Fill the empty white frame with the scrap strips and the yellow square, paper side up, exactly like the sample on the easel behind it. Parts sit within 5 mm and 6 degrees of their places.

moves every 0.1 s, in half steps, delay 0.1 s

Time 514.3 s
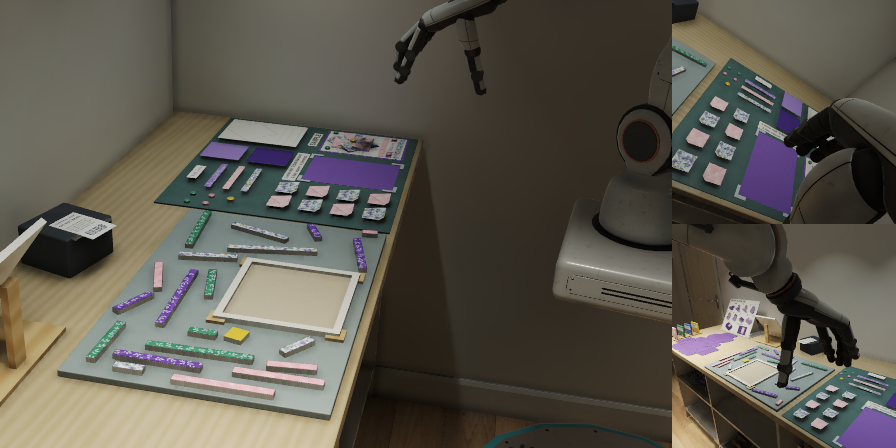C526 R556626689499600500406499533136t521485675i530648677m506649678r482650673l460647646e649534603

hold
B500503500
B502511500
B503522501
B505533501
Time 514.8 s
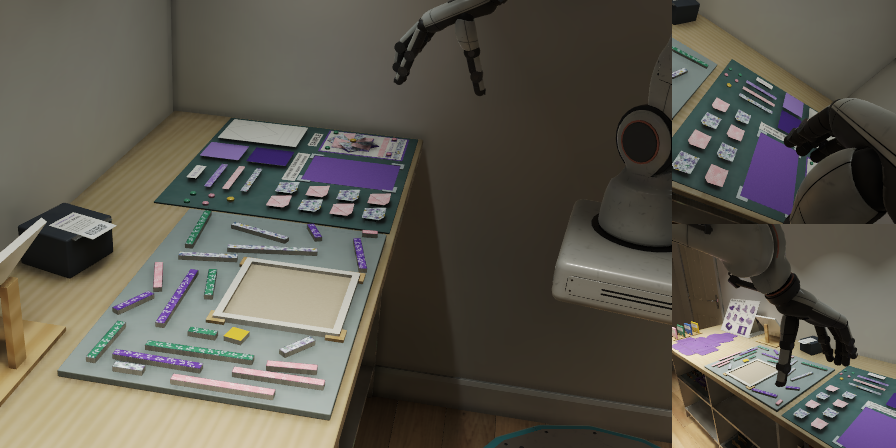C526 R555626687499600500406499533136t521484675i530648677m506649678r482650673l460647646e648534602

B506543501
B507551502
B508557502
B509562502
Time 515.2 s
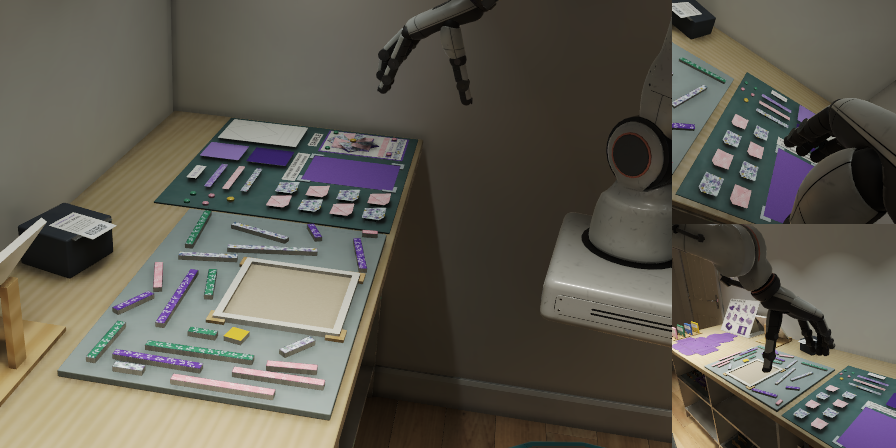C526 R547626672499600500406499533136t521484675i530648677m506649678r482650673l460647646e640534586

B509566502
B509565502
B509564502
B509561502
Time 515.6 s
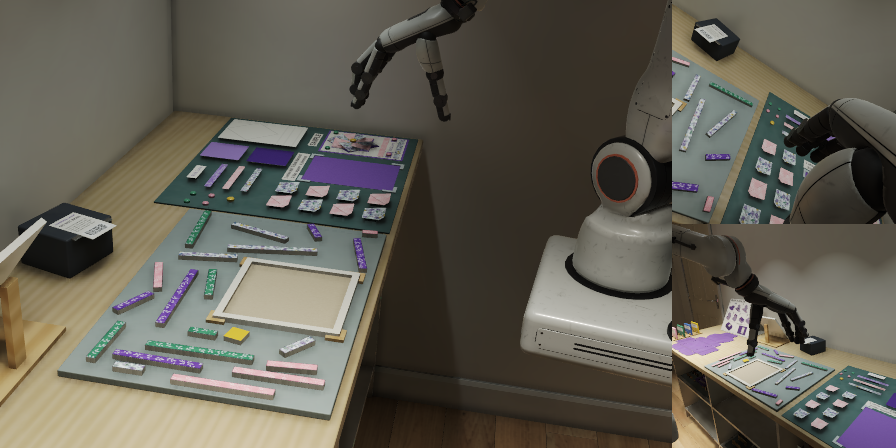C526 R532626642499600500405499532136t521484675i530648677m506649678r482650673l460647646e627534561

R501500501 B508558502
B507552502
B506543502
B505533501
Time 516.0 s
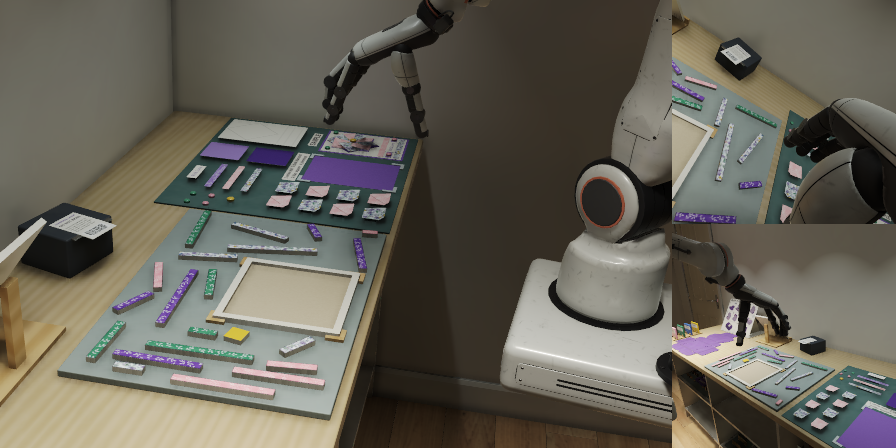C526 R520626620500600500405500532136t521484675i530648677m506649678r482650673l460647646e616534538

B503523501
B502512500
hold
hold
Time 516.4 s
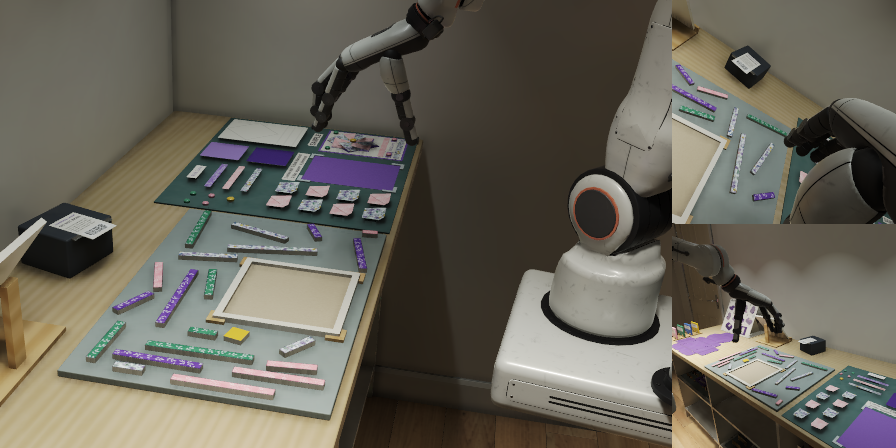C526 R517626612500600500405500532136t521484675i530648677m506649678r482650673l460647646e611534528

hold
hold
hold
Rm500498500
Ri497500500m500479499r500489502l500498501
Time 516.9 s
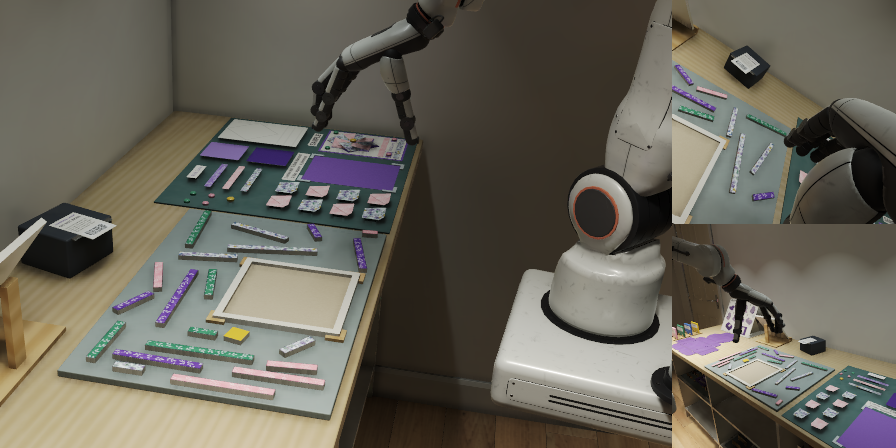C526 R517626612499600500405499532136t521484675i530648677m506649678r482650673l460647646e611534528

Ri494500500m500443482r500447494l502472509
Ri493500499m502424449r502412457l508428497
Ri495500499m503440433r504426428l510413459
Rm503472450r502465437l506444434
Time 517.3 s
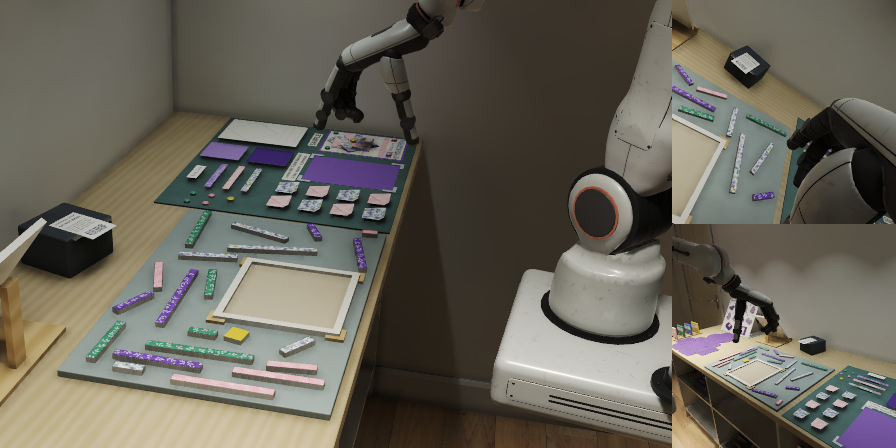C526 R517626612499600500405500532106t521484675i523648676m507576643r484573648l466592651e611534528

Rr501494469l502481447
Rm500499493r501499493l500500476
Rr501500497l501500494
Rr501500497l501501496
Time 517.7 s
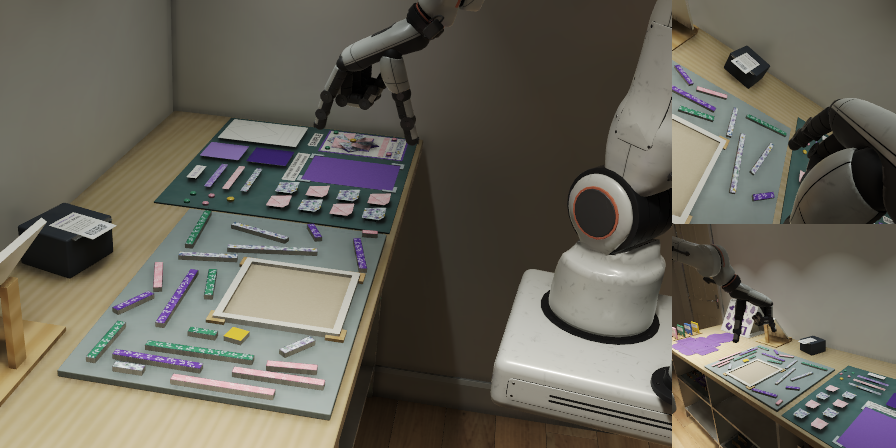C526 R517626612499600500405499532099t521484675i522648676m509562606r486556600l469554588e611534528

Rr500500497l501501498
Rr500500497
R499500499t500503501i499489502r499501496
R493502493t500509501i499484502
R484506485500498500500t500511501i500482501r500501498
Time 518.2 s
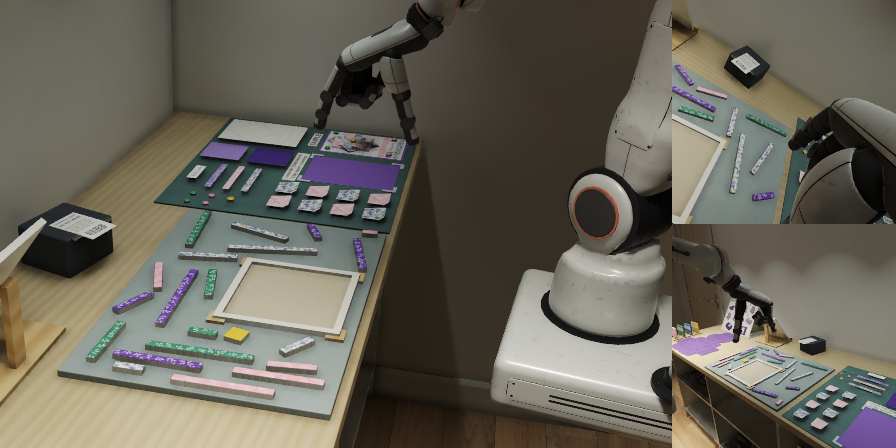C526 R516626612499600500405499532098t521485675i522645677m508562605r486556596l470555585e611534528

R471510475500496500500t500512500i500487500
R458512468500496500500t500512500i500488500
R450514466500496500500t500513500i500486500
R446514467500496500500t500513500i500487497
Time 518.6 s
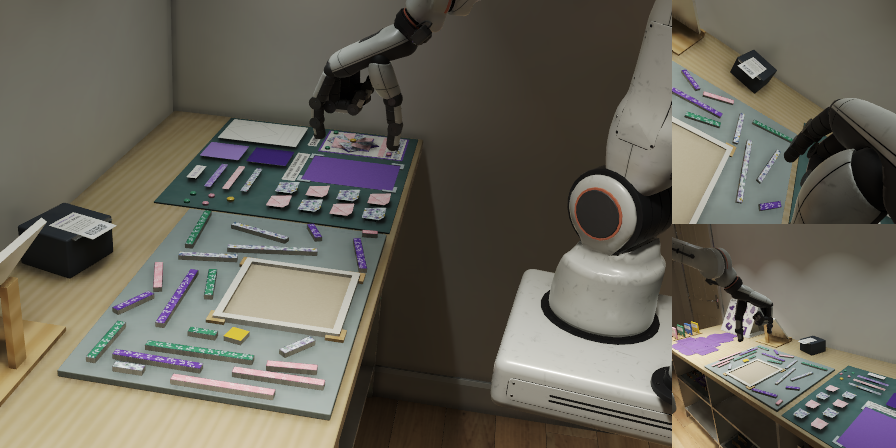C526 R510628607500600500405500530072t522500676i521625678m508562605r486557594l470555585e610534530

R441514469500494500500t500512500i500487490
R437514467t500511500i502488481
R433514466500496503500t500510497i502489483
R430514466500494503500t500510491i502490490
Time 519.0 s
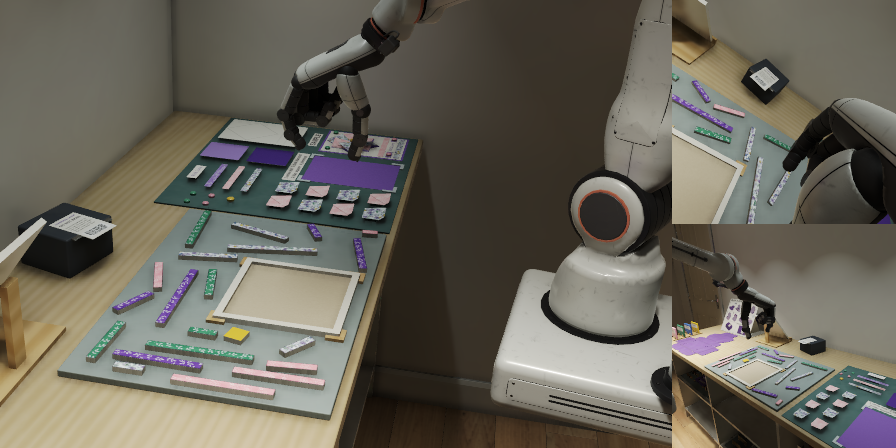C526 R497632600501600500404501526047t522515677i522605667m508562605r486557594l470555585e606533535

R427514463500494503500t501511482i501490497
R424514463500496503500t501509481i501494499
R419514460500496503500t502510487i501494499
R419514460500496503500t501510495
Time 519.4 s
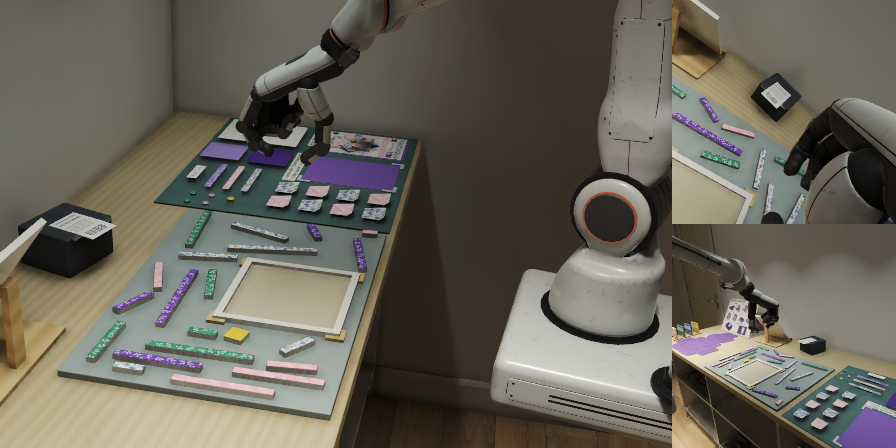C526 R481635592501600500403501523026t523530660i524594657m508562605r486557594l470555585e597534540

R416514458500496503500t501509499
R411514454500496503500i500498500
R407512449500494503500t501503500
R409512448
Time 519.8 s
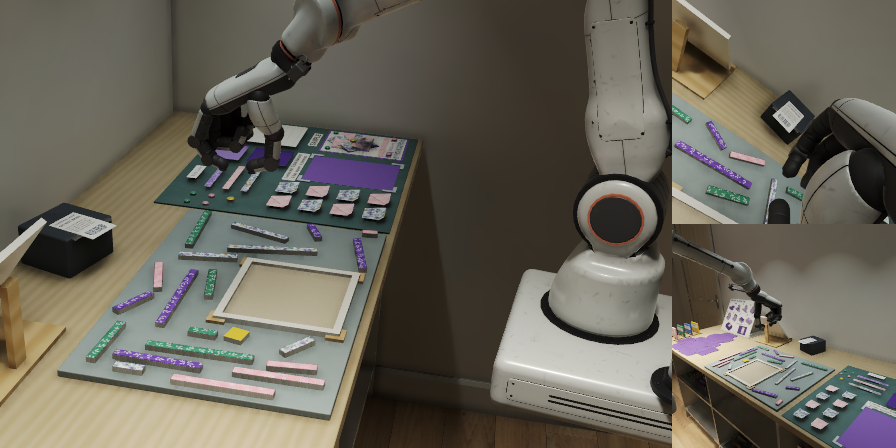C526 R463639583502600500402501519014t524541655i525590656m508562605r486557594l470555585e584536544

R416512449499496504500t500499500
R428510456499496504500t500500499i500497499m500500499r500500499l500500499
R449504470t500502500i500499500m500500501r499500500
R469502481t500502499i500498499m500500501
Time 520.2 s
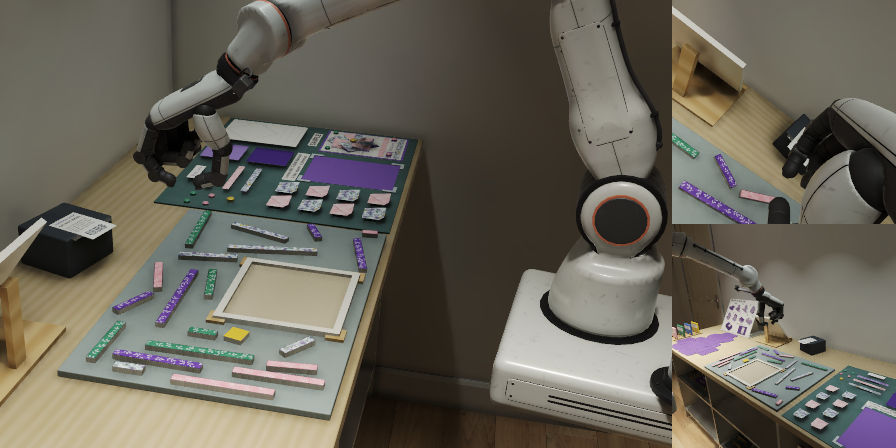C526 R444642572501600500401501516013t525541655i525590656m508562605r486557594l470555585e570541545

R487498490t500502500i500501500
R497498497
hold
Rr501500500
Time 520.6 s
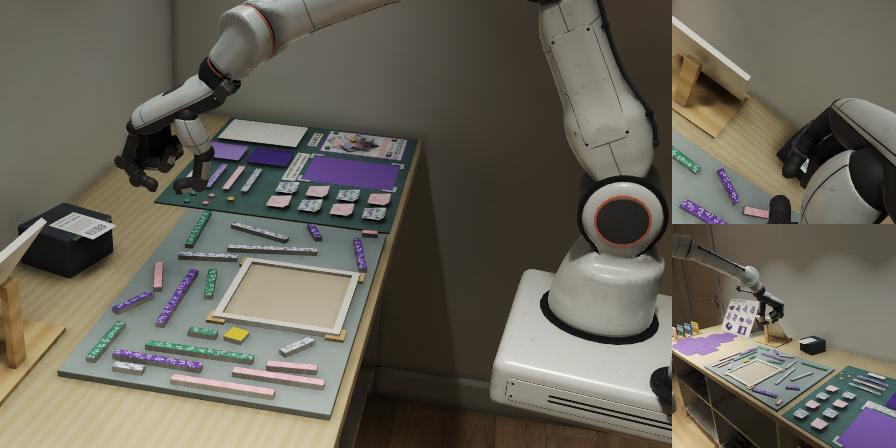C526 R439642569500600500401500516011t525544654i525590656m509562605r485557594l470555584e567542545

hold
hold
R504496501500498500500
R506496503l500500501
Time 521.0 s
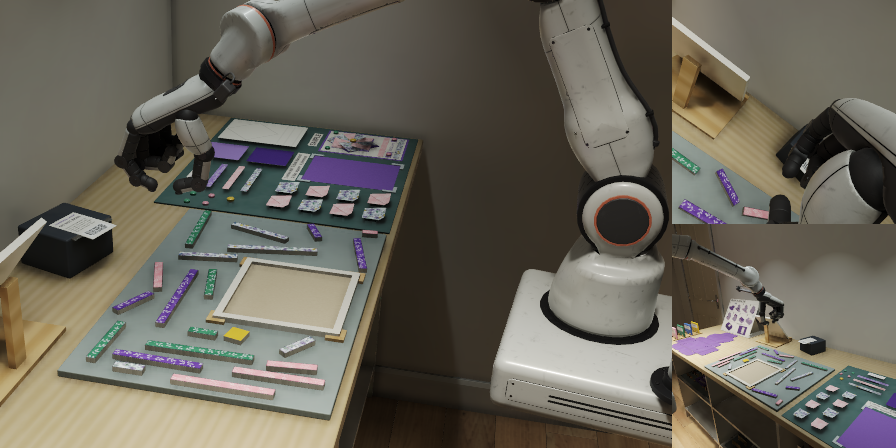C526 R440642569500600500401500516011t525544654i525590656m508562605r486557594l470555584e567542545

hold
hold
hold
R503502500
R503510500e500512500
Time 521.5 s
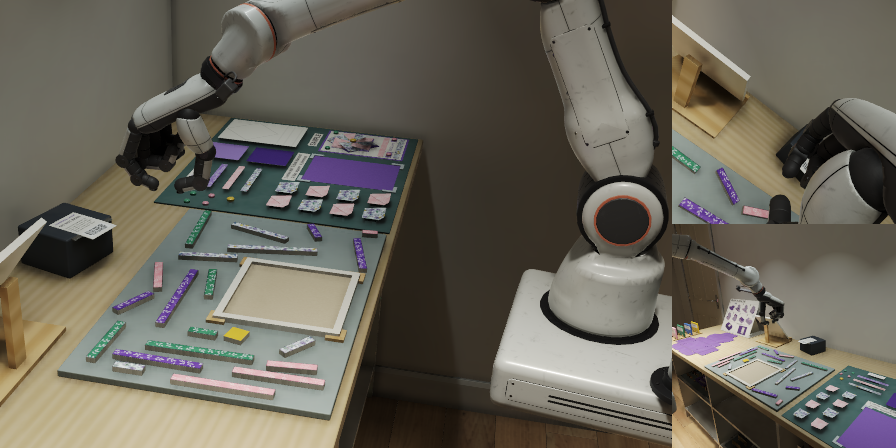C526 R440642569500600500401500515011t525544654i525590656m508562605r486557594l469555585e568542545

R503522500e500526500
R501532501e500538500
R501542501e500542500
R503550500e497542500
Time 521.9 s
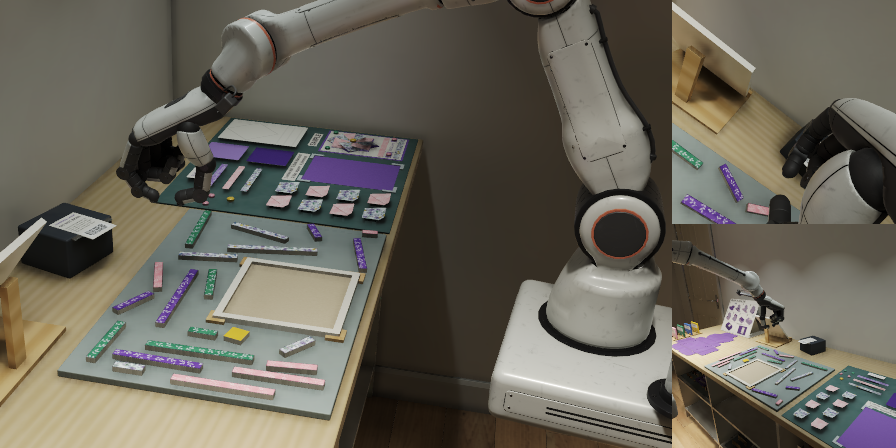C526 R440648569500600500401500515011t525544654i525590656m508562605r486557594l469555585e568547545

R503548500e497542500
R501540499e500542500
R500538500e500542500
R503538500e500542500
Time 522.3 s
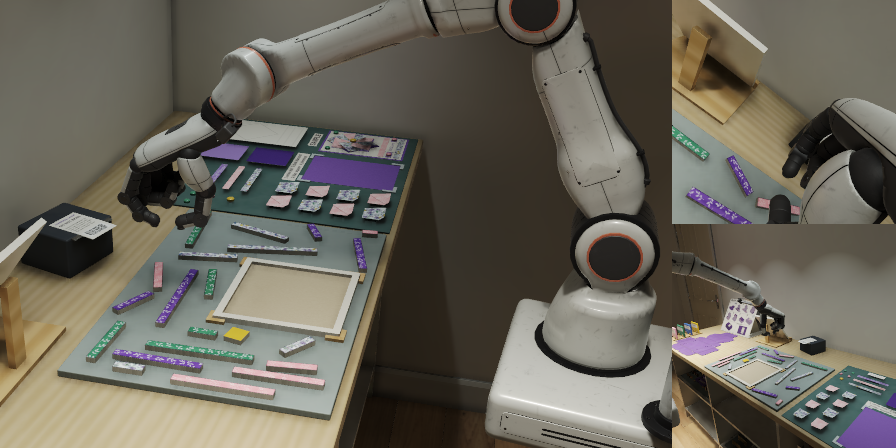C526 R440659569500600500401500515011t525544654i525590656m508562605r486557594l469555585e567556545

R503538500e500542500
R503538500e500542500
R501540501e500542500
R501540501e500542500
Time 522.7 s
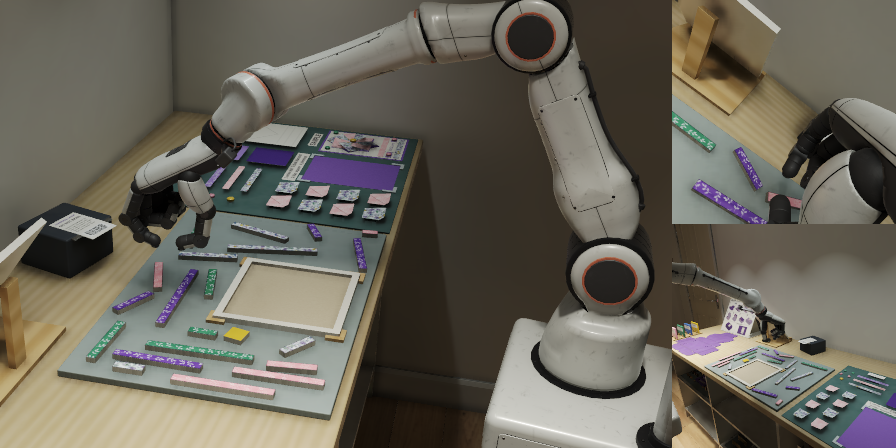C526 R440668569500600500401500515011t525544654i525590656m508562605r486557594l469555585e567565545

R501540501e500542500
R503538500e500542500
R503538500e501542499
R503540500e500542500
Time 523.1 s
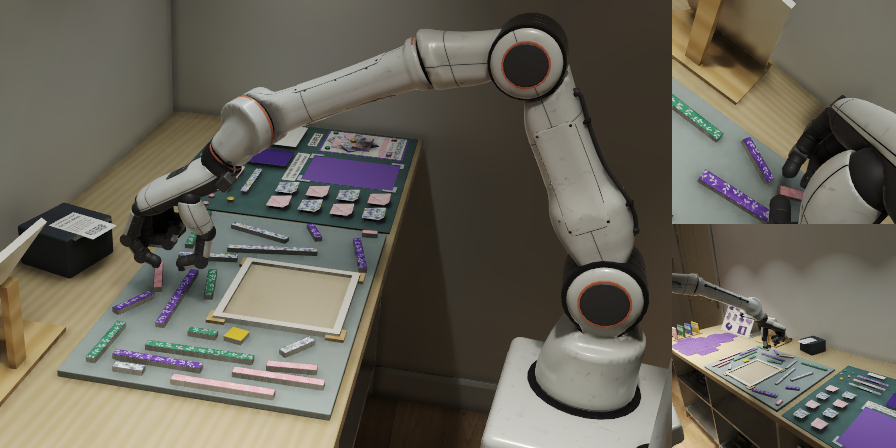C526 R440677569500600500401500515011t525544654i525590656m508562605r486557594l469555585e567575545

R503542500e500542500
R501536501e500542500
R500524500e504538499
R500512500e504524499
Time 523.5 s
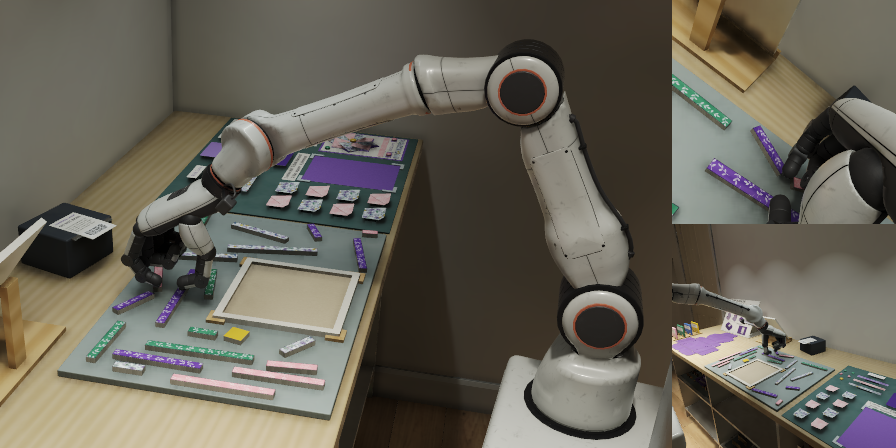C526 R440685569500600500401500515011t525544654i525590656m508562605r486557594l469555585e567584545

R503502500
hold
hold
hold
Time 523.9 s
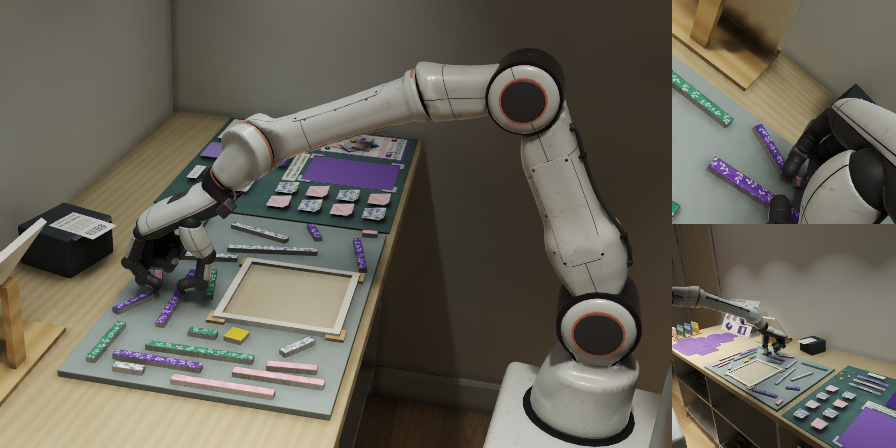C526 R440686569500600500401500515011t525544654i525590656m508562605r486557594l469555585e568587545

hold
R503500500
R508500500
R511502500
R513502501500502500500
